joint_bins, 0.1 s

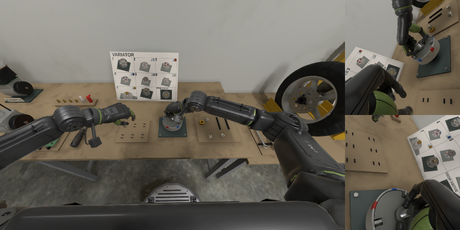R joints 63 32 -77 105 54 -59 24, 468 -8 847, 0 2 -100, 65 76 1, 13, tips 17 27 107, 18 65 108, 6 45 63, -10 43 56, -22 42 51. L joints 34 73 -44 130 65 -40 -4, 415 197 909, 30 -8 -95, -54 80 -24, 8, tips 15 -31 124, 15 -63 125, 6 -44 74, -10 -40 66, -21 -39 60. Torso joints 390. Base. Head -1 51. Camera 97 0 1353, 62 -1 -78, -2 -100 0

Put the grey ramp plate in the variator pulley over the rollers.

128 128 128 129 128 127 128 0 128 128 128 128 128 128 128 128 128 128 128 128 128 128 128 128 128 128 128 128 128 128 21 128 128 128 128 128 128 128 128 128 128 128 128 128 128 128 128 128 128 128 128 128
